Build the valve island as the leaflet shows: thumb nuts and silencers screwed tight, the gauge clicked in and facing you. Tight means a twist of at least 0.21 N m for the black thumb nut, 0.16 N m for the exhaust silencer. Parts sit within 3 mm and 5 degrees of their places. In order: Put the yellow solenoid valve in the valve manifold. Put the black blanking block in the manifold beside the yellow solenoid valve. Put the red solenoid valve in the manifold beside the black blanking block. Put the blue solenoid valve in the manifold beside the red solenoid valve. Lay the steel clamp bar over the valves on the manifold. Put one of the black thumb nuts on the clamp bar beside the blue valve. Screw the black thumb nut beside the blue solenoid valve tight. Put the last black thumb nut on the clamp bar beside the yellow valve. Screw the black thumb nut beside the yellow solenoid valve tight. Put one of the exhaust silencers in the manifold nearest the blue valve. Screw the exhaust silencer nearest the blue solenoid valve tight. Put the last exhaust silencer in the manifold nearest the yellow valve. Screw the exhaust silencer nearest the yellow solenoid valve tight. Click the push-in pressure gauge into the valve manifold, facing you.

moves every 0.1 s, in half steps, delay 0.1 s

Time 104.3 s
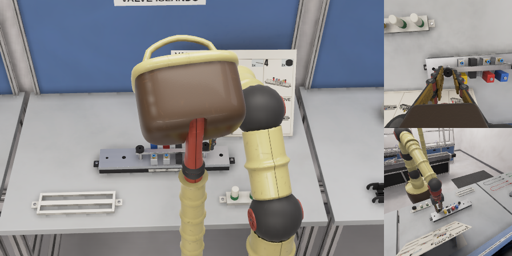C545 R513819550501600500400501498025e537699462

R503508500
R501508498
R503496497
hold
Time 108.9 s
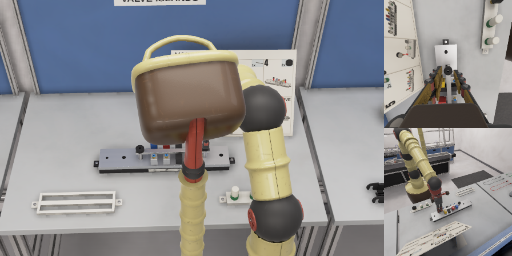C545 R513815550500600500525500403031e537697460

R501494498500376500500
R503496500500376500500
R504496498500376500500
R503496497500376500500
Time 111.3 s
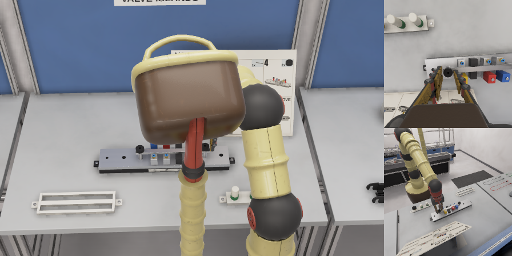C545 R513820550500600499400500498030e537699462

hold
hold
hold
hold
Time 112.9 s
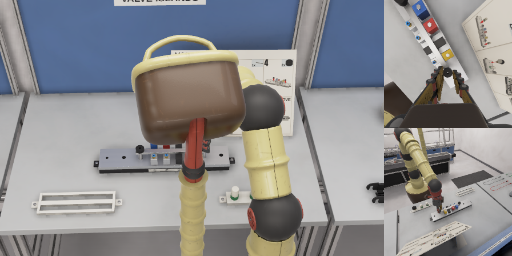C545 R513820550500600500562500578025e537699462

R501498498500620500500
R501498498499622502500
R501498498499622502500
R501496498500622500500
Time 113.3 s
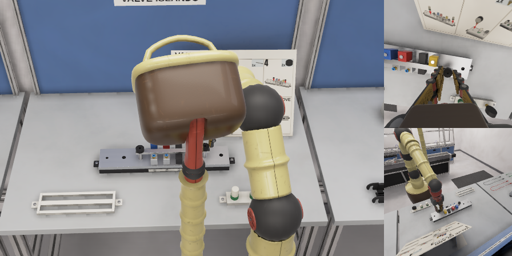C545 R513820550500600500600500504025e537699462

R501496498502620501500
R501498498502620501500
R500498500500620500500
R502498501500622500500
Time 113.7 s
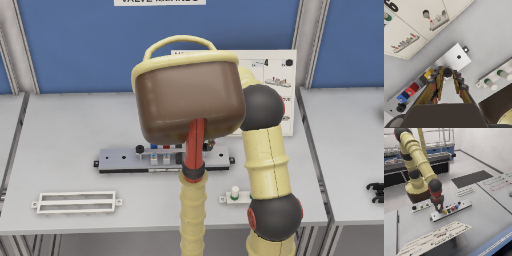C545 R513820550501600500568499427025e537699462

R502498501502622501500
R503498500502622501500
R503498500500620500500
R503496500500612500515
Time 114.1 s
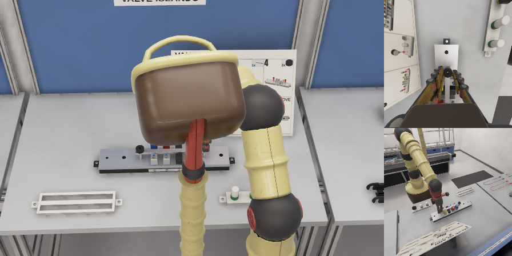C545 R513820550500600499489499401025e537699462

R503496500501574498506
hold
hold
R503496500502500501500
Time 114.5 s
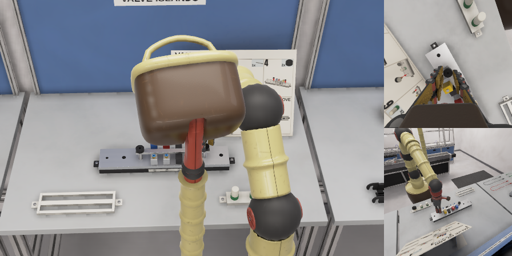C545 R513820551501600500457500410033e537699462

hold
hold
R503498497
hold
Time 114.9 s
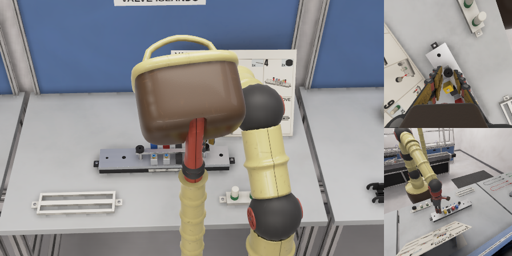C545 R513820550500600500457500410031e537699462

hold
hold
R501486498500484500500
R501478498500462500500
R501472498500428500500
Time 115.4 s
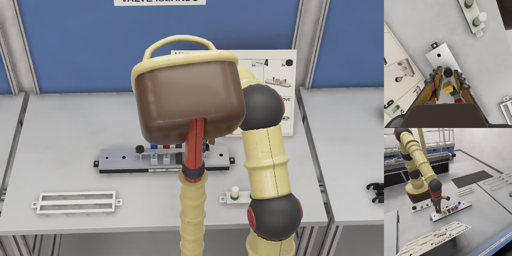C545 R513819551500600500464500407031e537698461

R503476497500396500500
R503480497500380500500
R503488497500376500500
R501494498500376500500
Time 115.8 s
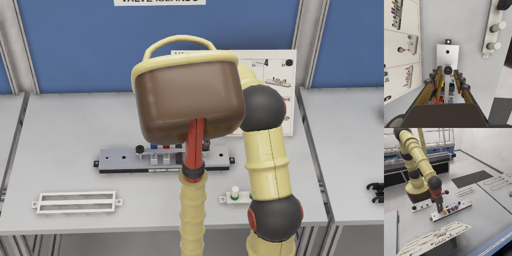C545 R513815550500600500535500406031e537697460

R503496500500376500500
R503496500500376500500
R503496497500376500500
R503496497500376500500
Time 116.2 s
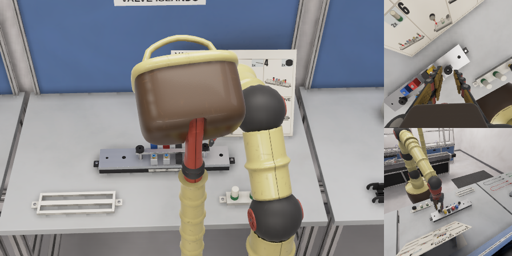C545 R513815551500600500595500468031e537697460

R501496498500376500500
R503498500500376500500
R501498498500376500500
R503498497500376500500
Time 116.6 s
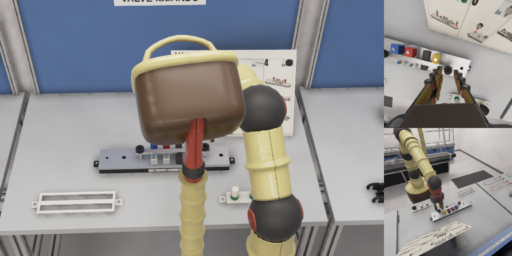C545 R513815551500600500585500553031e537697460

R503496497500376500500
R503496497502374501500
R501496498502374501500
R501496498500376500500
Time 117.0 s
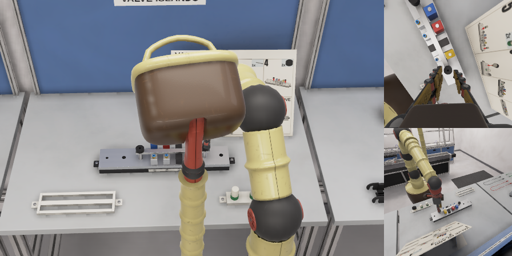C545 R513815550500600500511500599031e538697460

R503498500500376500500
R503500500500376500500
R503502497502376501500
R503508497502376501500
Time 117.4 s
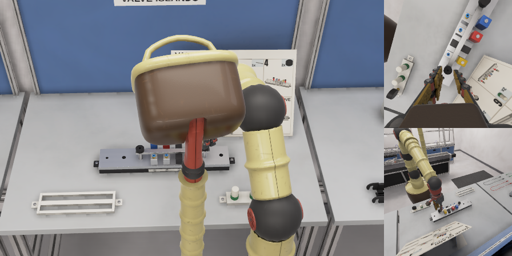C545 R513815551500600499430500572031e537698460

R503514497500382500500
R501520498500410500500
R500520500500442500487
R501512498502470501500
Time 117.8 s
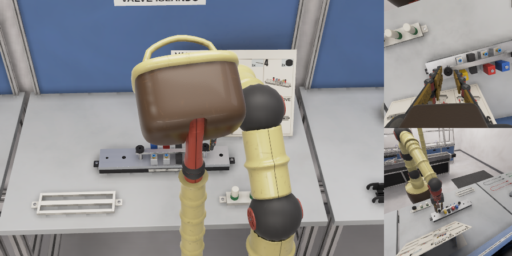C545 R513819550500600499400500507031e537699462

R503502497502488501500
hold
hold
hold
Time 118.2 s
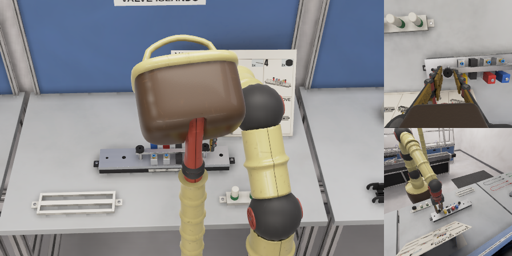C545 R513820550500600500400500498031e537699462

hold
hold
R503496500500548500500
R503496500500596500500
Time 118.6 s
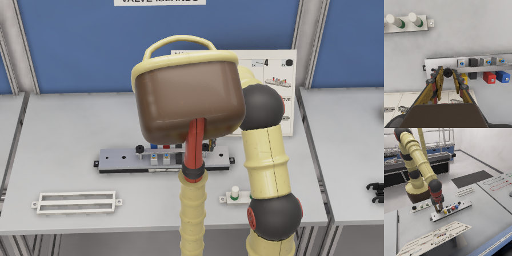C545 R513820550500600500400500500026e537699462

R503496500500618500500
R501496498500620500500
R501496498500620500500
R501496498500622500500
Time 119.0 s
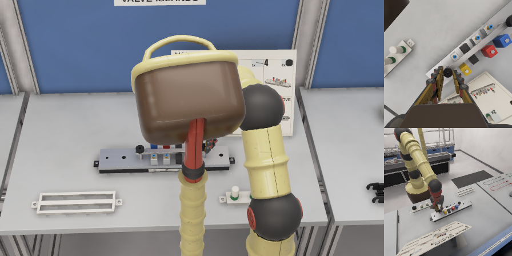C545 R513820550500600500433500574025e537699462

R501496498500622500500
R501496498500620500500
R501496498499620502500
R501496498499622502500
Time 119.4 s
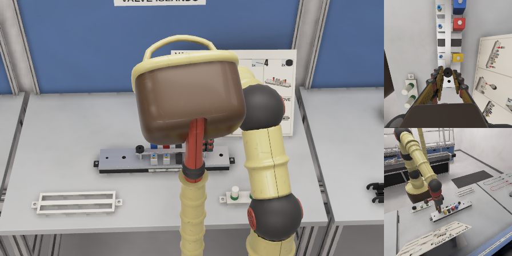C545 R513820550500600500512500599025e537699462

R501496498499622502500
R501496498500620500500
R501496498499620502500
R501496498499622502500
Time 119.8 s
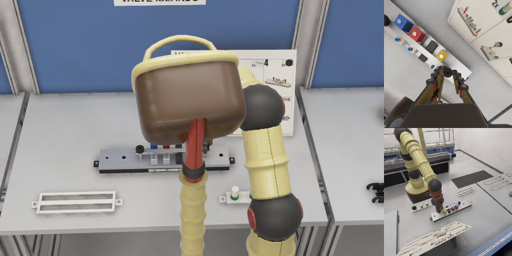C545 R513820550500600500583499555025e537699462

R501496498499622502500
R501496498500620500500
R501496498502620501500
R503496500502622501500
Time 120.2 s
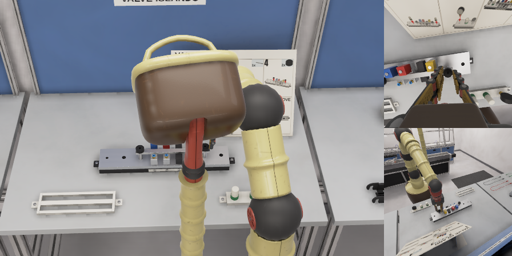C545 R513820550501600500596499473025e537699462

R503496500502622501500
R503496500500622500500
R503496500500620500500
R503496500502620501500
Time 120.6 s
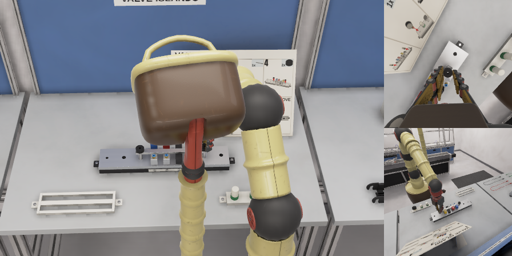C545 R513820550501600500541499409025e537699462

R503496500500620500500
R503496500500614500514
R503496500500574500506
hold
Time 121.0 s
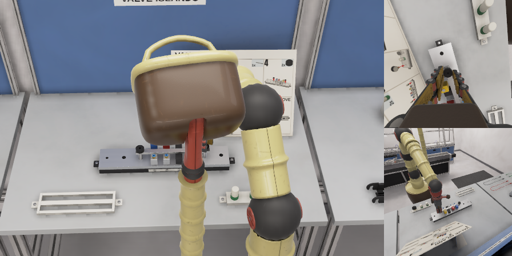C545 R513820550500600499462499407025e537699463

R503496500501504498500
hold
hold
hold
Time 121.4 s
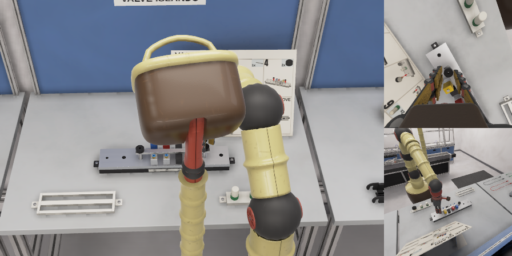C545 R513820551501600500457500409031e537699462

hold
hold
R503488497502484501500
R503478497502464501500
R503472497500428500500
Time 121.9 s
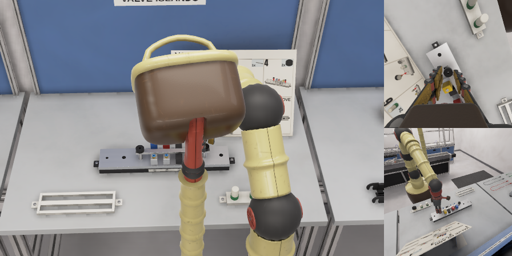C545 R513818550500600501469501405031e537698461

R503476497500396500500
R501482498500380500500
R503488500500376500500
R503492500500376500500
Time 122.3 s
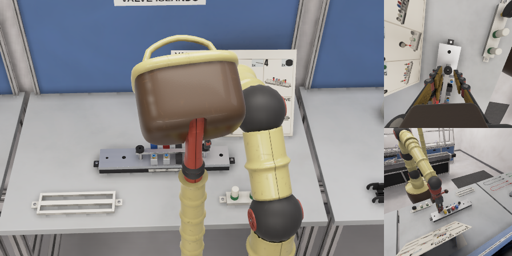C545 R513815550500600501546500411031e537697460

R501496498500376500500
R501496498500376500500
R501496498500376500500
R504496498500376500500
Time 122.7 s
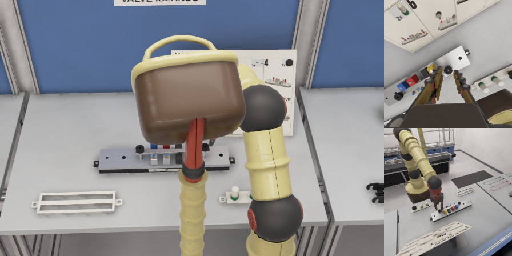C545 R513815551500600500598500479031e537697460

R503498497500376500500
R503498497500374500500
R501498498500374500500
R501496498500376500500
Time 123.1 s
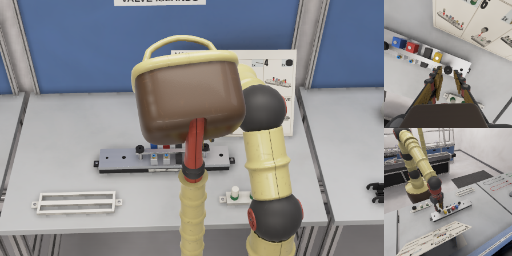C545 R513815550500600500578500563031e537697460

R501496498502376501500
R503496497502376501500
R504498498503376500500
R503498500501376498500
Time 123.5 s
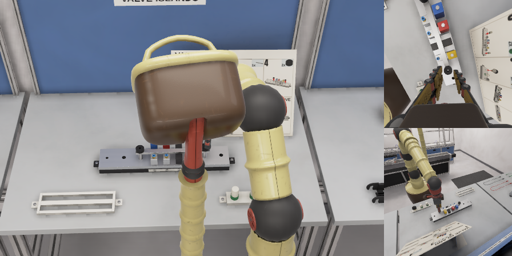C545 R513815550500600500500500600031e538697460

R501498498500376500500
R501498498500376500500
R503500497500376500500
R503508497500376500500
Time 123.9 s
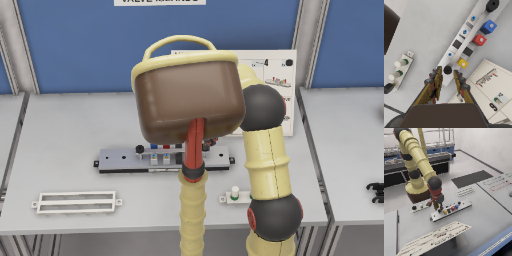C545 R513815550500600500423501563031e537698461

R501516498502380501500
R501520498502410501500
R503518497500442500487
R503512497500472500500
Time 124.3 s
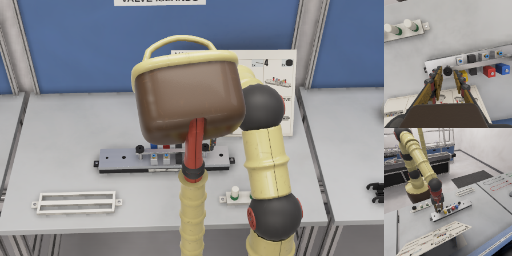C545 R513819550500600500400500503031e537699462

R503502497500488500500
hold
hold
R503496500
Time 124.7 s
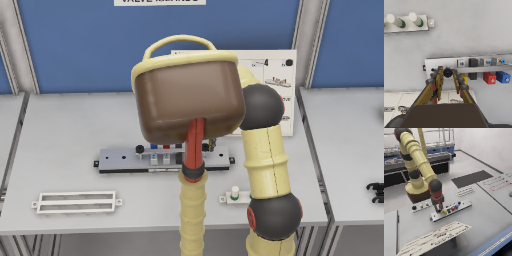C545 R513820550500600500400500497026e537699462

hold
hold
R503498500500548500500
R503498500500596500500
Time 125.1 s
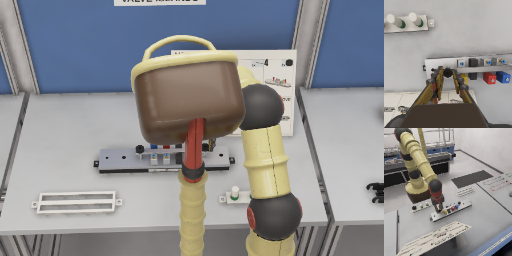C545 R513820550500600499400500508025e537699463

R503498500500620500500
R503498500500620500500
R503498500500622500500
R504498498500622500500
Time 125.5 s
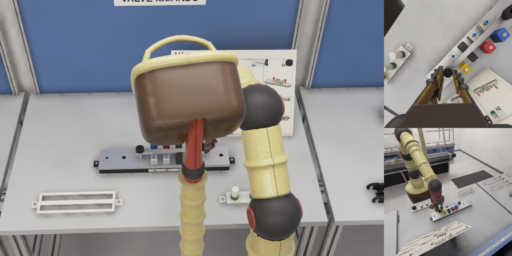C545 R513820550500600499440500580025e537699463

R503498497500622500500
R501498498500622500500
R501498498500622500500
R501498498500622500500
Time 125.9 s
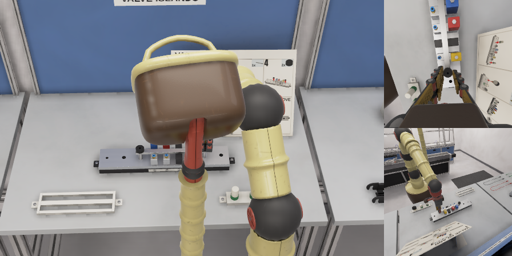C545 R513820550500600500523500597025e537699462

R501498498500620500500
R501498498500620500500
R501498498500622500500
R501498498500622500500
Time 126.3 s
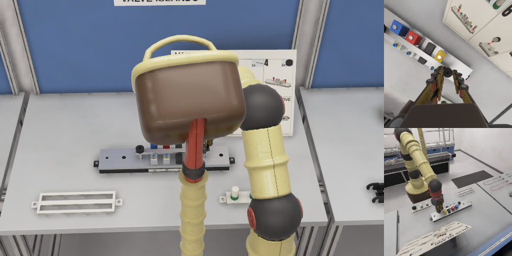C545 R513820550500600500589500546025e537699462

R501498498500620500500
R501498498502620501500
R501498498502622501500
R501498498500622500500
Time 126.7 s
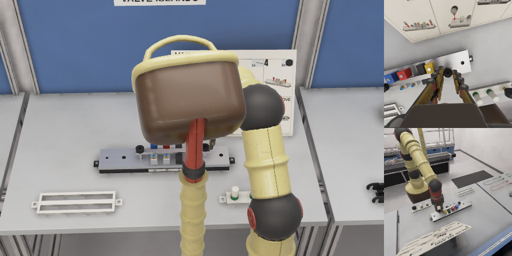C545 R513820550501600500593500462025e537699462

R501498498500620500500
R501498498502620501500
R501498498502622501500
R503498500502622501500
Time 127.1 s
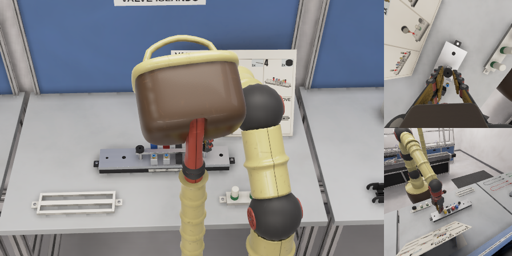C545 R513820550501600500532500405025e537699462

R503498500502620501500
R503498500502612501515
R503498500500574500506
R503498500500530500500
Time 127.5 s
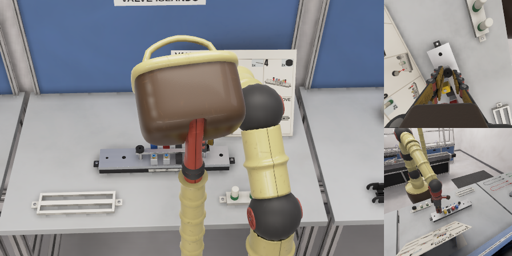C545 R513820550500600499460500408026e537699463

hold
hold
hold
hold
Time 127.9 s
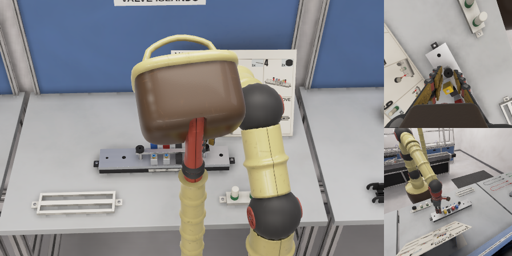C545 R513821550500600499458500409031e537699463

R501496498
hold
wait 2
R503486497502484501500
R503478497502464501500
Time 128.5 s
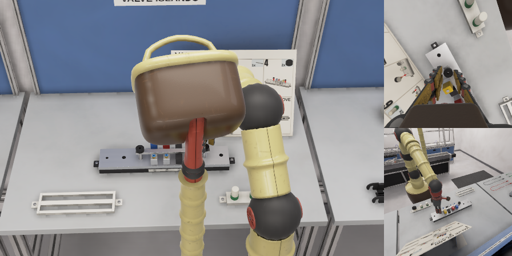C545 R513820550500600500462500408031e537699462

R501472498500428500500
R501476498500396500500
R501482498500380500500
R504488498500376500500
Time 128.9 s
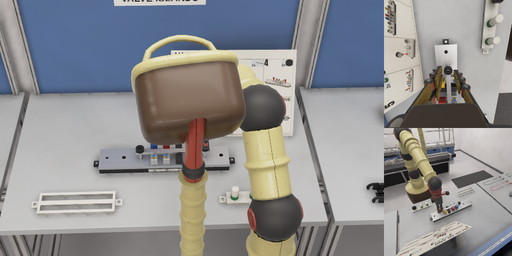C545 R513816550500600500526500403031e537697460

R504492498500376500500
R503496500500376500500
R501498498500376500500
R501498498500376500500
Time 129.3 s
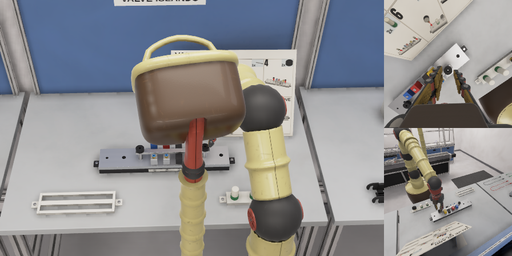C545 R513815551500600500591500459031e537697460

R503496497500376500500
R503496497502376501500
R501496498502376501500
R501496498500376500500
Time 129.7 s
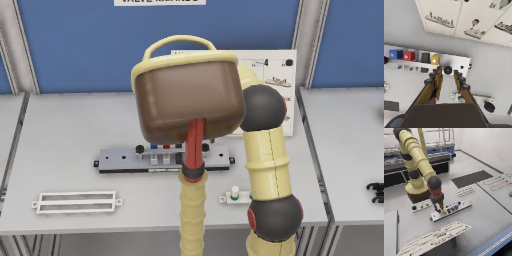C545 R513815550499600500590500544031e538697460

R501496498501376498500
R501498498500376500500
R503498497500376500500
R504496498500376500500
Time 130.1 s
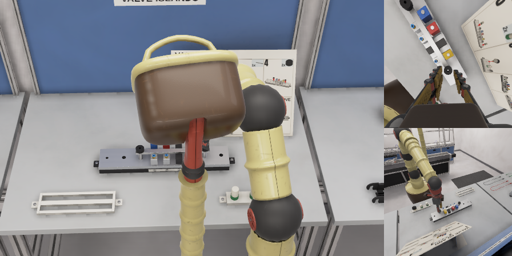C545 R513815550500600500522500597031e537697460

R504496498502376501500
R501496498502376501500
R501500498500376500500
R501502498500376500500
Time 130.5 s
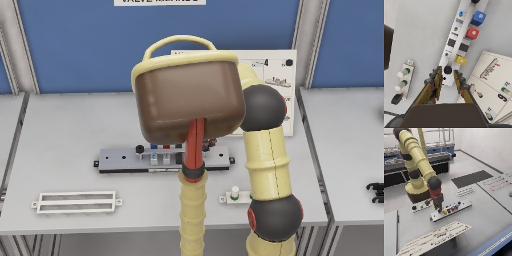C545 R513815550500600500439500579031e537698461

R501510498500376500500
R503516497502382501500
R503520497502410501500
R504518498502442501487
